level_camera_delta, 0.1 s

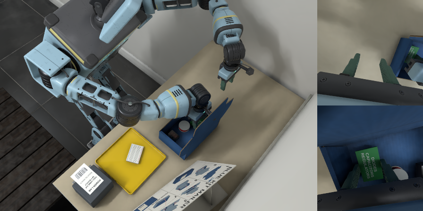R 234 1301 696, 13 98 -12, -69 1 -72, 51. L 350 1179 835, 7 100 -5, -68 1 -73, 50. Base. Camera 1330, 3 86 52, 100 -3 0

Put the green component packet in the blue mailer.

R499500500500500501515 L500500500 B500500500
